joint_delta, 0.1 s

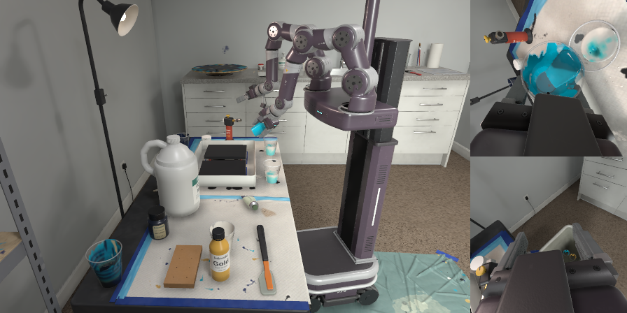R joints 50 28 44 109 0 -63 0, 358 -548 212, 57 -68 -46, -77 -64 0, 86. L joints -50 23 59 84 -9 -30 -94, 351 -182 142, 38 -57 -73, -31 67 -68, 63. Torso joints 766. Base. Camera 682 1255 648, -13 -90 -41, -99 15 -2

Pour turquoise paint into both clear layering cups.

L509497465523483573677499 B500500500
